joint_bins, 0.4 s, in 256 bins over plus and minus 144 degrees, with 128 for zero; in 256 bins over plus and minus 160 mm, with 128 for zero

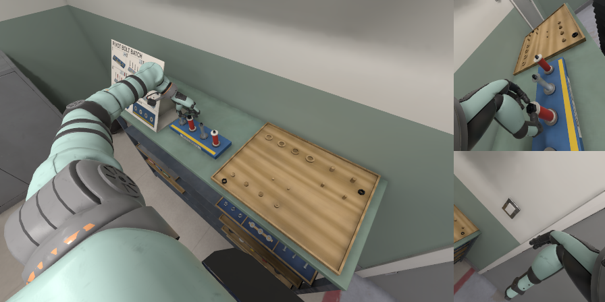R joints 104 99 -51 105 140 -117 75, 405 -350 507, 0 0 -100, 100 0 0, 81, tips 13 -10 103, 18 89 104, 3 90 105. L joints 23 76 -19 57 143 -88 -57, 430 567 88, 0 0 -100, -60 80 0, 13, tips 14 -21 91, 14 -57 92, 5 -37 62. Torso joints 279. Base. Head 40 47. Camera 98 52 582, 45 44 -77, 64 -76 -6

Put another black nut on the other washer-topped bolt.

128 128 128 128 128 128 128 255 128 128 128 128 128 128 128 128 128 127 130 129 132 129 128 130 42 128 128 128 128 128 128 128 128 128 128 128 128 128 128 128
